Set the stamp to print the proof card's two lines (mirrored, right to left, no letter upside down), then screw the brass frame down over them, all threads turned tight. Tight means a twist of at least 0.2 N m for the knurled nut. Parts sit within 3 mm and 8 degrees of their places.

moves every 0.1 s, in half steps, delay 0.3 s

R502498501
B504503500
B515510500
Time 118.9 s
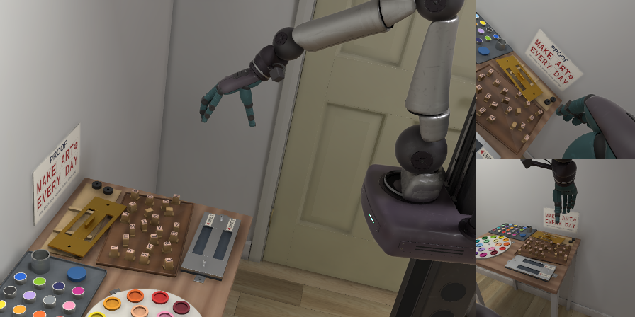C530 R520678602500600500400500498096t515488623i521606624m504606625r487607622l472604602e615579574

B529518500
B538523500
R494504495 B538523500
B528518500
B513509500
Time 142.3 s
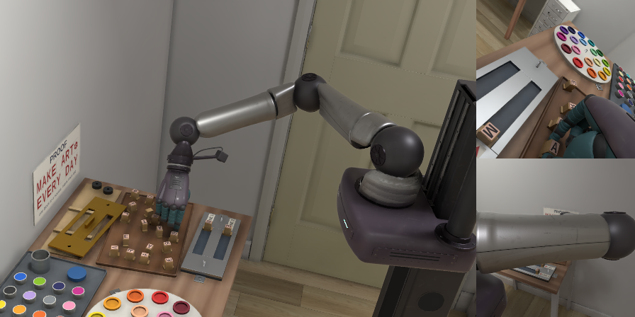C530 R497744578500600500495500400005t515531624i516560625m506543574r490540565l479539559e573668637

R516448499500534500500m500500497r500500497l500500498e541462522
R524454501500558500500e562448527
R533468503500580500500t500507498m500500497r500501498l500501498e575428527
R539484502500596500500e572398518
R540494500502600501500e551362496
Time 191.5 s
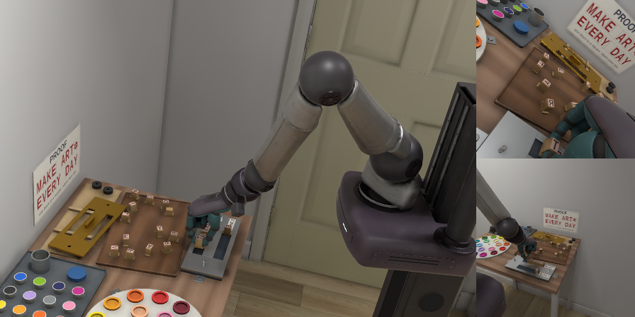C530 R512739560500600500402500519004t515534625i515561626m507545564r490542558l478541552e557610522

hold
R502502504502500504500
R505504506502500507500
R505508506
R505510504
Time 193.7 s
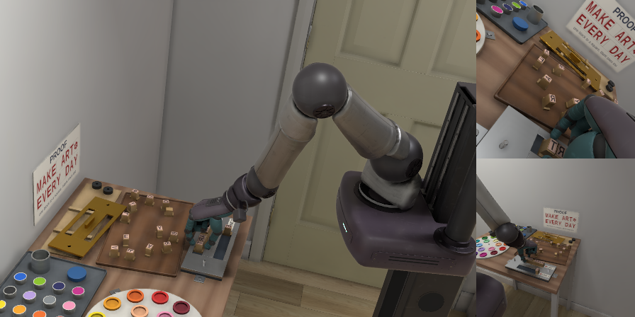C530 R512741561497600501402497519013t515528624i515567625m507544567r490542559l478541554e555613519

R423486584498514499500m500500502r500500502
R411494596498516499500
R407496605498516499500m500500502r500499501
R403496607498516499500r500499501
R403498607500516500500m499499501
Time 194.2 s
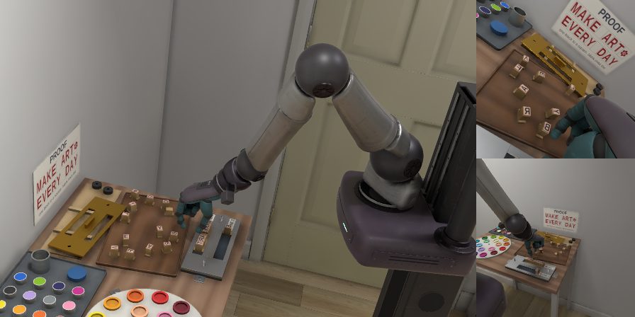C530 R504735570498600501403497524014t515527625i516567626m507545571r490541564l479540559e554608529

R403498607500516500500
R404500605501516498500m500499501r500500501
R407500602498516499500
R418504591498514499500
R434510576499512502500
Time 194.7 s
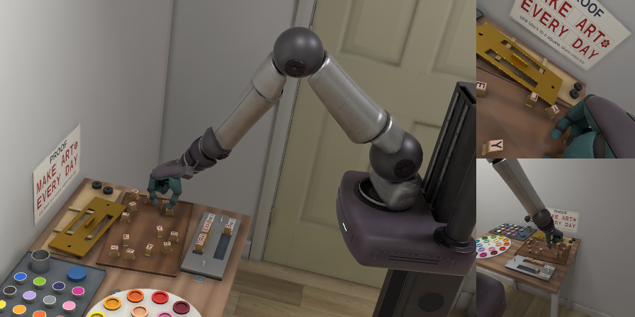C530 R486735589499600500406499534013t515527625i516566626m506544573r490540565l479540559e546609552

R457512550
R477514527
R490508510500502500500
R498504503
hold
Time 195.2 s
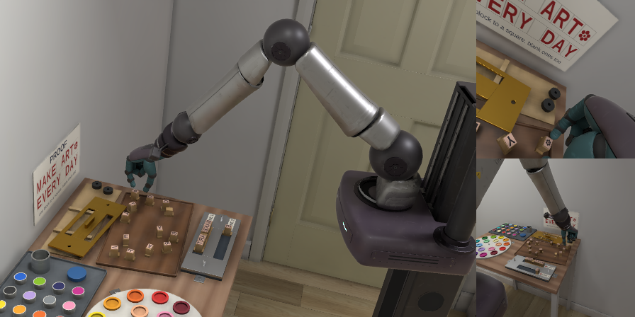C530 R469736607500600500410500543013t515527625i516566626m506543574r490540566l479540559e543615576

hold
hold
hold
hold
hold
hold
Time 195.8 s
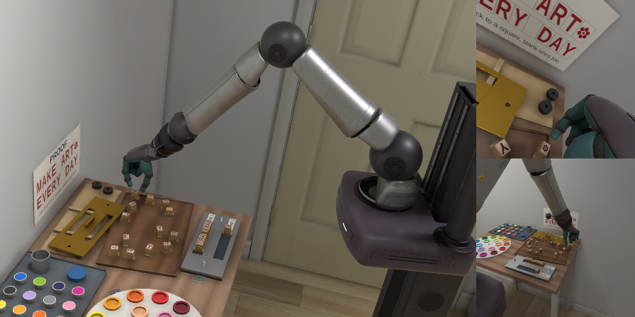C530 R467738610500600500410500544013t515527625i516566626m506543574r490540566l479540559e542616578

R501498498
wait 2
R501508498502500501500
R498518499
R498526499
R500524500
R502518501
R503512500t500506500i500493500
R500508500
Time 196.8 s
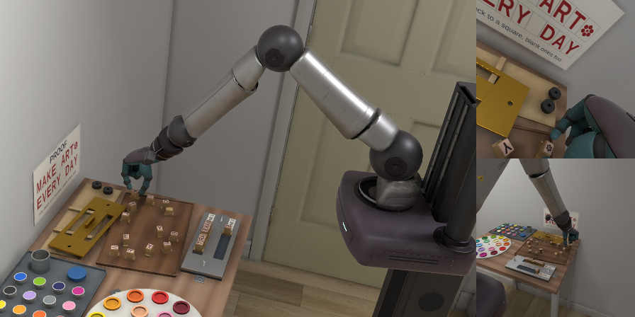C530 R466740609500600500410500544013t515527625i516566626m506543574r490540566l479540559e540618576

Rt500505500i500492500
R502502501t500501499
Rt500505498i501493497m500500499r500500499
R503500500t501509497i502491496m500500497r500500497l500500497
R503496500i501493497
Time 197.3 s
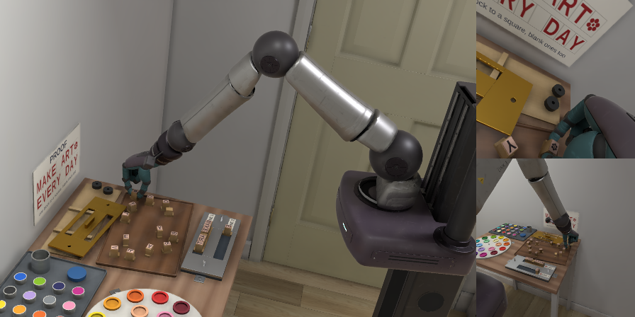C530 R466743609500600500410500544006t515531625i515561626m506543574r490540566l479540559e539621574

R503484500t501509498m500500497r500500497
R505470496m500500497r500500497l501501498
R516452482500498500500m500500497l501501498
R532444464500496500500i501492498m500500497r500500497l500501498
R557452435500490500500
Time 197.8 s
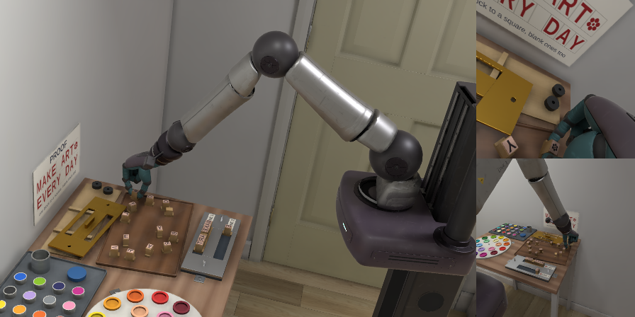C530 R466743609500600500410500544005t515532624i516559625m507544572r490540563l478540557e539621574

R578468411500486500500m500500497r500501498l500500498e525454388
R592484394500484500500
R599492387500484500500
R602496384500484500500m500501498r500501499
R603498385500484500500
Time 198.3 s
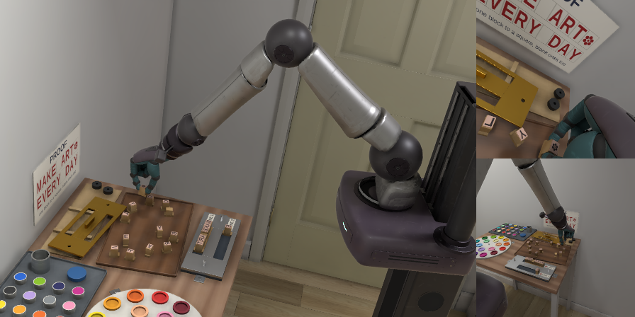C530 R474734601500600501408499540005t515532624i516559626m507544567r490541559l478541553e544611566

R603500385498484499500
R602500387498484499500
R597500393498484499500
R588500401500486500500e558494411
R569502427500488500500e546500430
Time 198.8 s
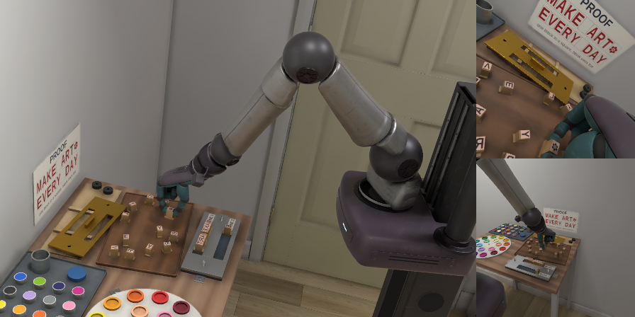C530 R494733577499600501404499529005t515532624i516559626m507545564r490542558l478541552e551607537

R546506450e530506448
R527520475e506518466
R513532490500498497500e487530475
R505536496e477536480
R503532500
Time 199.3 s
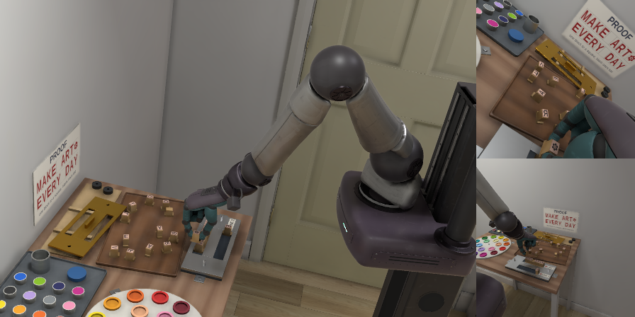C530 R510734558499600500402499520005t515532624i516559626m507545564r490542558l478541552e562606521

R502520501
hold
R502502501499500502500
hold
hold
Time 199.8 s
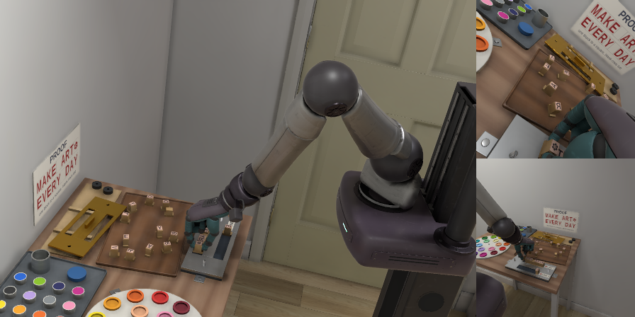C530 R511740557501600500402500519005t515532624i516559626m507545564r490542558l478541552e559612516

hold
R502502507500502503500
R503502510502502507500
R503504510
R502506507502502504500
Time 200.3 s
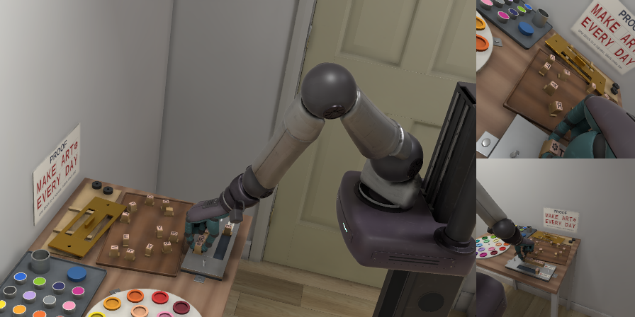C530 R511740557500600500402500520005t515532624i516559626m507545564r490542558l478541552e558612516

R501508506
R500510503
R500508503
R502508501
hold
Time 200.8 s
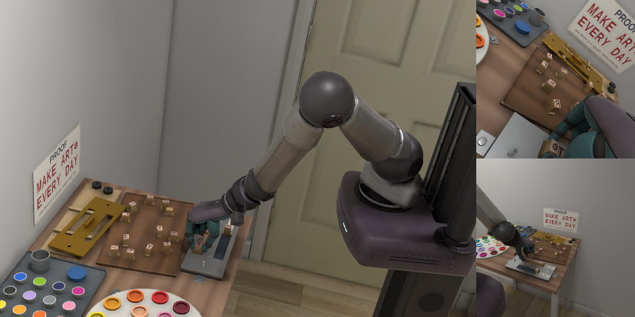C530 R511742558497600501402497521005t515532624i516559626m507545564r490542558l478541552e558615513

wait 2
R502500501t501504499i501496499
R503498502t501500500i500499500
Rt500498500i500502500
R503496502t499496500i499504500
R502486501t499495500i499507500m500500502r500500502l500500502
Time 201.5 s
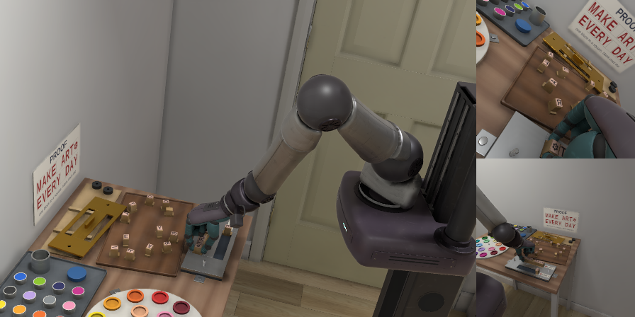C530 R511743558497600501402497521006t515532624i516559626m507545564r490542558l478541552e557617513

R500474503t500497500m500498504r500499505l501498503
R497462500t501500500i500502499m500499503l501498503
R490456500500498500500t500501500m500498505r500499505l501498503
R468462496500492500500t500501500r500499503l500500502
R442474491498486499500m500499504r500500502l500500502
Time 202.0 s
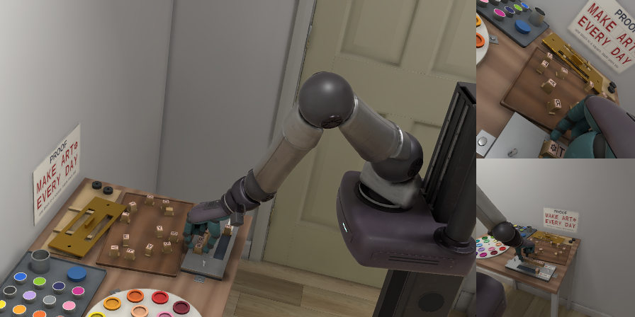C530 R511741558497600501402497521014t515526624i515566626m507544566r490541560l479540554e558615514

R411486485498482499500r500500501
R386492481498476499500m499501502l500500502e461496564
R371496477500474497500r500500501e451504573
R367498476500472497500m500501501
R364498477500472497500m500501502
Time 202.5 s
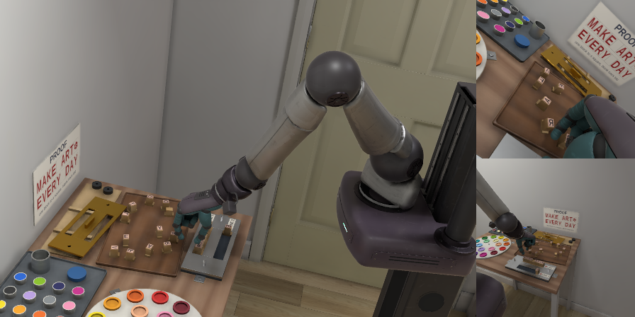C530 R503735556498600501401498515012t515527624i515566625m507542572r490540565l479538558e559608521

R369500477498472499500
R383504481500476500500
R404510487499480502500
R436512491
R464512498
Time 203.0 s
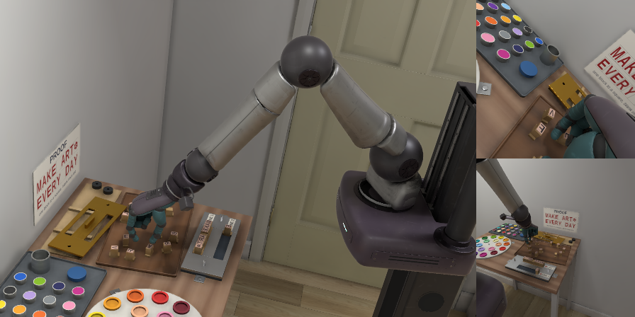C530 R477735551501600500400501496012t515527624i515566625m506543574r490540566l479538559e548609541

R486508499
hold
hold
hold
hold
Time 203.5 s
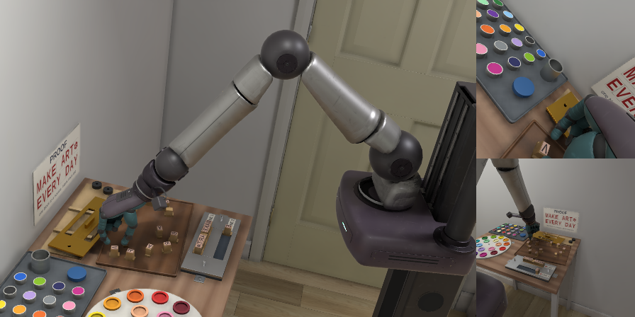C530 R463738549500600500401500487013t515527624i515566625m506544575r490540566l479539559e542614557

R501508498500496500500
R501518498
R501526498500496500500
R500526500e488522466
R500520500e490518470
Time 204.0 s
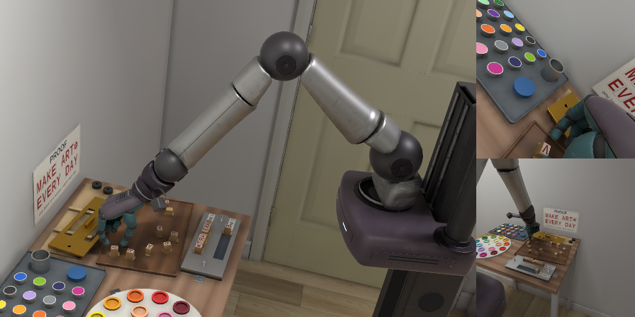C530 R463739549500600500401500486013t515527624i515566625m506544575r490540566l479539559e541615557

R502512501t500505500i500496500e494514478
R502506501e496508489
R503504502t500505500i500496500e496506495
Rt500505500i500496500e497504498
Rt500502500i501496500
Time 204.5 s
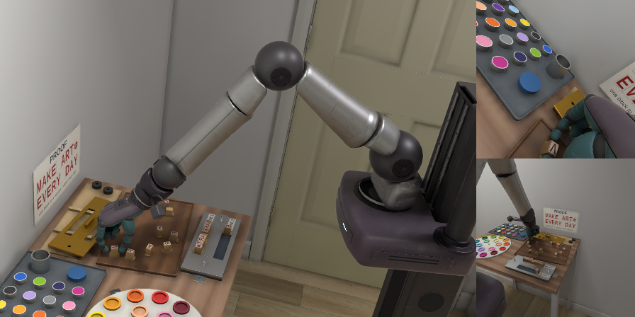C530 R462743549500600500401500485009t515530625i515564625m506544575r490540566l479539559e539618553

Rt500503499i500497499m500500499r500500499
R502498501t501507498i501494498m500500497r500500497l501501498
R502486501
R506470502500496500500t500508498i501493498m500500497r500500497l501500497
R516456505500484500500m500500497r500500497l500500497
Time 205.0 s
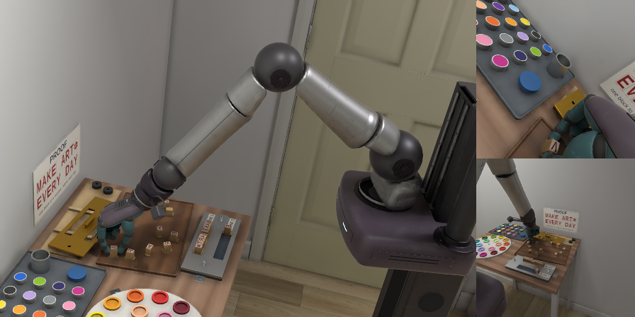C530 R463744549500600500401500485005t515533625i515561625m506544574r490540566l479539559e539619552

R524446511500472503500m500500497e529460598
R540450520500450503500t501508498m500500497r500500497l500500498e530462576
R562462527500426500500e528468552
R583480533500404497500m500500497r499501498l500501498
R596492539500392497500
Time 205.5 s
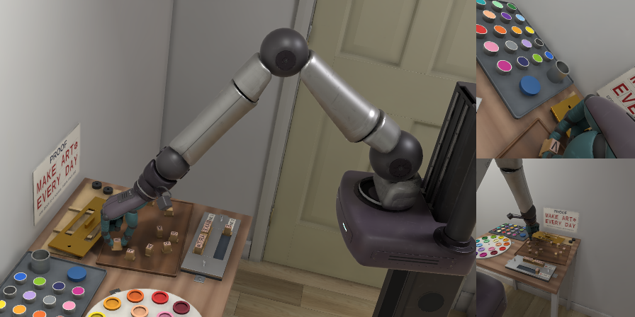C530 R464737550499600501403500476004t515533625i515561625m506544569r491540561l479539555e541614561

R600498541500386497500
R601500542500384497500m500500498r500501499l500501499
R600502541500382497500e493516532
R600500541500382497500
R600500541500382497500
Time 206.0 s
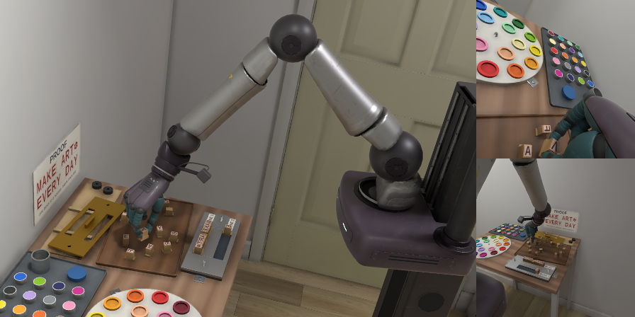C530 R481733556499600501440500420004t515534625i515561625m506544566r490541559l478540553e546610572

R598500543500384497500
R597500541500382497500e487514480
R596502539500382497500e483510444
R596500539501382498500e482508408
R596500539500382500500e484506382
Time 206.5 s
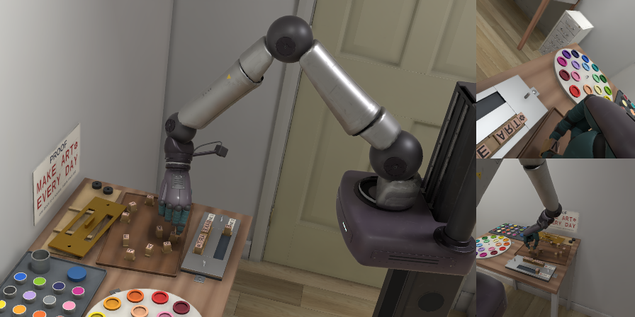C530 R500733564499600500518501402004t515534625i515561625m507544564r490542558l478541552e545612576

R593500536500386500500e492506373
R587502534500392497500e499508370
R572512528500412497500e499516386
R553526520501434498500e495528408
R533534513501458498500e491534433
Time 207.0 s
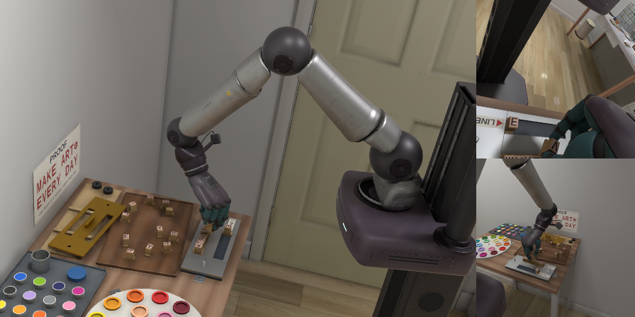C530 R520734572499600500584501445004t515534625i515561625m507544564r490542558l478541552e542613560

R517536508e487536455
R508526503e488528473
Re491518486
R502506501
hold
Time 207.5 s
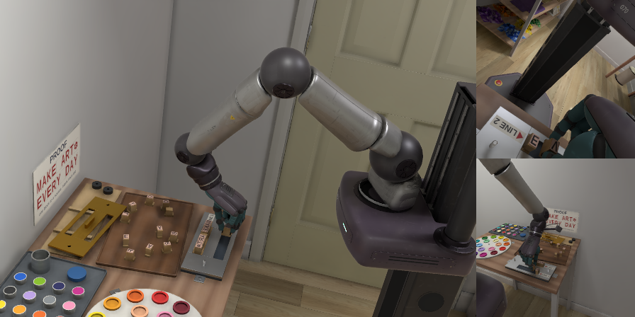C530 R528739575500600500598500480004t515534625i515561625m507544564r490542558l478541552e541618543

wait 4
R500498503
hold
Rt502508498r500501499
hold
hold
R502502507
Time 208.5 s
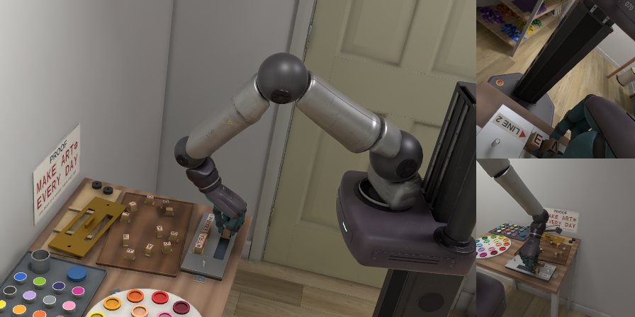C530 R528740576500600500598500481004t515534625i515561625m507544564r490542558l478541552e540620541

R502504514498502499500e492516497
R503508515e489522491
R503510510e489526484
R504510505e492522484
R502510504e493520482
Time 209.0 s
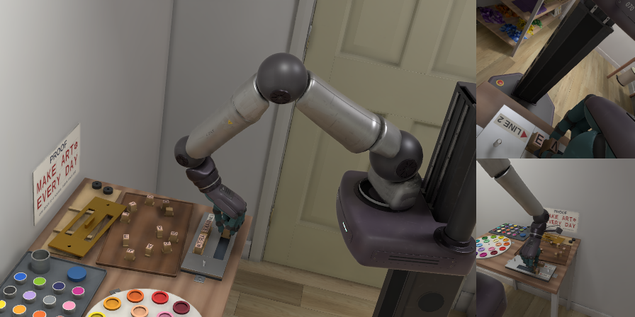C530 R528741576500600500598500480004t516534625i515561625m507544564r490543557l478541552e540620541

Re496520479
R502504501
R502502501
hold
hold
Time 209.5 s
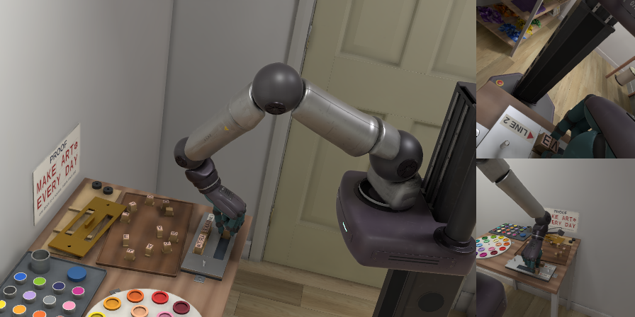C530 R529743578501600500598499480004t516534625i515561625m507544564r490543557l478541552e538625538

R502500501t500506498i501495499
R502498501t500502500i500498500
Rt500499500i500501500
R502496501t500497500i500503500
R502486501t500496500i500504500
R502476501
R497462500500502500500t500497500i500501500m500500502r500498503l500500502
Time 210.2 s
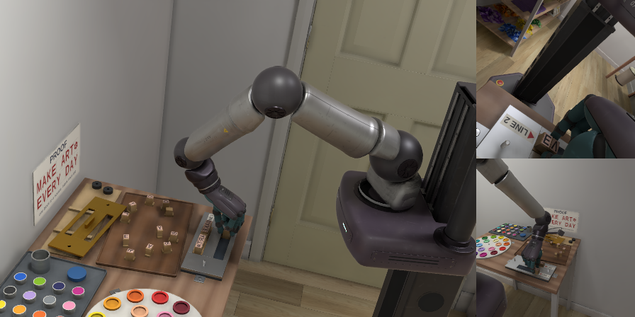C530 R528743578501600500598499480006t516532625i515563626m507544564r490543557l478541552e538626537

R491456498500506500500m500497504r500498504l501497503
R469462491500520500500t499499500m500499507r500497504l501498505
R441474485500534500500r500499505
R408488475500552500500m500501504r500500504l500500503
R385496470500566500500r500501503
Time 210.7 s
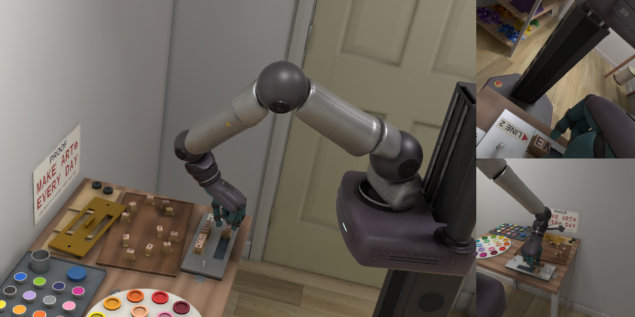C530 R528738578501600500598499479011t516528625i515566626m507543566r490541560l478540554e540622536

R371498464499576502500m500500502l500500502
R365498462499580502500m500501502r500500501
R362498463499582502500
R361498461499582502500
R361500461499582502500
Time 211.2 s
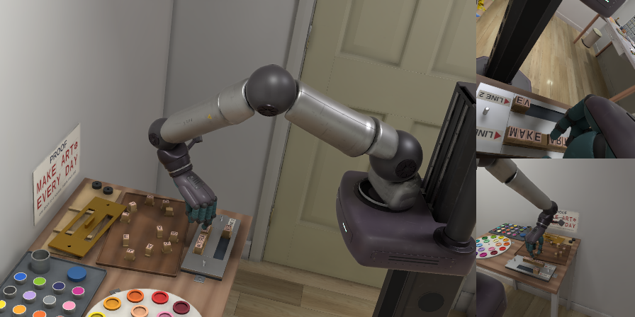C530 R507735572501600500581499441012t515528625i516566626m507543573r490540565l479539559e536627542

R365502462500580503500
R382508467500570503500
R405514473500558503500
R436518481499538502500
R464516490499522502500
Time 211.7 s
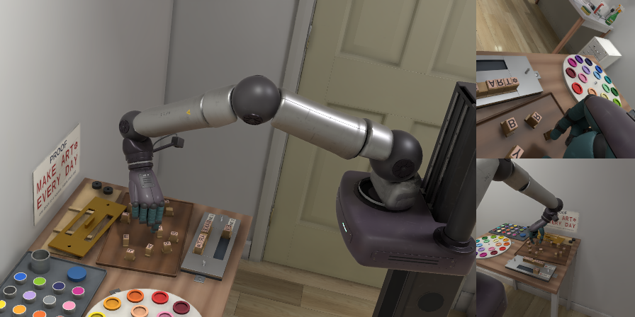C530 R479735564501600500537500407012t515528625i516566626m507544574r490540566l479539560e530637551

R485512496499510502500
hold
hold
hold
hold
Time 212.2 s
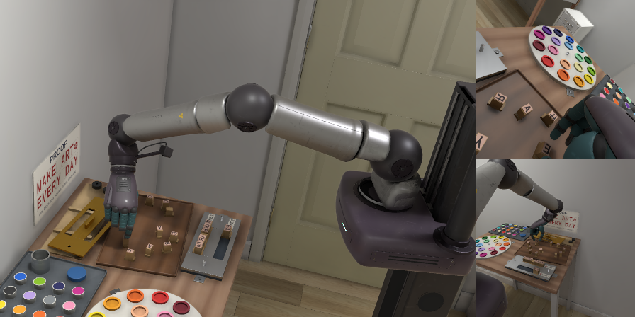C530 R468738561501600500516500401012t515528625i516566626m507544574r490540566l479539560e528644554

R503508500
R502518497500502503500
R502524497
R501526498
R503520500
R502512501t500507500i500495500
R502506501500500500500
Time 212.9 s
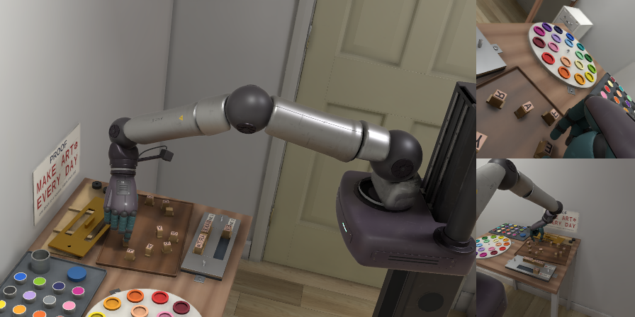C530 R468740561500600500515500401012t515528625i516566626m507544574r490540566l479539560e528645553

R502504501t500507500i500494500
Rt500502499i500498499
Rt501506498i501494498m500500499r500500499l500500499
Rt501509497i501492497m500500497r500500497l501500497
R502496501
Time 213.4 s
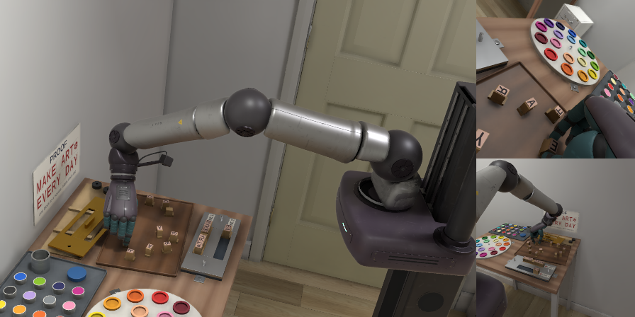C530 R468743560499600500515500401005t515533625i515562626m507544574r490540566l479539560e528647554

R504484501m500500497r500500497l501501497
R506468502500504500500m500500497r500500497
R522452504500518500500m500500497r500500497l500500498
R541442509500538500500t500507498m500500497r500500497l500500498
R571450516500564500500
